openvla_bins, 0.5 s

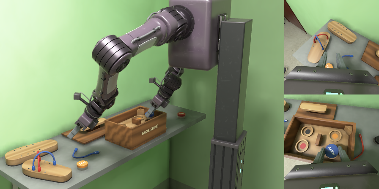R 38 91 1709, -50 72 48, 41 -29 87, 44. L -280 158 1395, -65 68 34, 16 -30 94, 29. Base. Camera 729, 0 -95 -31

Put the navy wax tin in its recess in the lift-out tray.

129 133 129 128 128 128 80 128 128 128 128 128 128 67 128 128 128
